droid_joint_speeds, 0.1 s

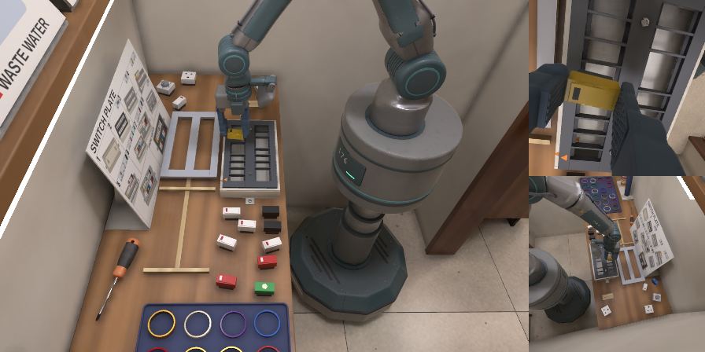R joints 19 28 119 0 38 -81, 449 -146 952, -8 3 -100, -87 48 9, 43. Torso joints 226. Base. Camera 766 616 1731, -30 -57 -76, -91 42 4

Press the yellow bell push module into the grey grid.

[-0.60, 0.09, -0.17, -0.03, 0.07, 0.39, 0.62, 0.000, 0.000, 0.000, 0.00]
